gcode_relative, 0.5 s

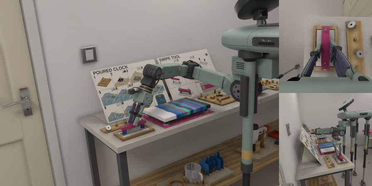R 455 498 57, -1 51 -86, 100 1 0, 23. Base. Camera -660 1100 539, 83 -48 -26, -52 -85 -9

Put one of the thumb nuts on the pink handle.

G91 G1 X0.0 Y0.0 Z0.0 A-0.1 B-0.1 C0.0 S36.1
